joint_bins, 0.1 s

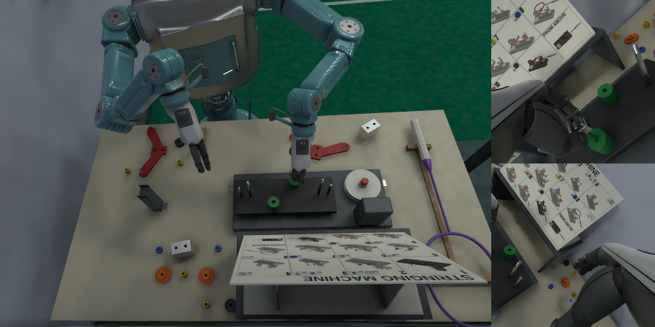R joints 84 18 -43 103 41 -116 51, 556 -110 318, 0 0 -100, 100 0 0, 96, tips 15 -12 123, 21 106 124, 4 106 125. L joints 89 34 -80 88 58 -64 42, 633 134 162, 0 -2 -100, -96 28 -1, 11, tips 15 -34 124, 23 -59 125, 7 -60 125. Torso joints 248. Base. Camera 990 -58 972, -47 6 -88, 29 95 -9

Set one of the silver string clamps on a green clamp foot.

128 128 128 128 128 128 128 255 128 128 128 128 128 128 128 128 128 128 128 128 128 128 128 128 0 128 128 128 128 128 128 128 128 128 128 128 128 128
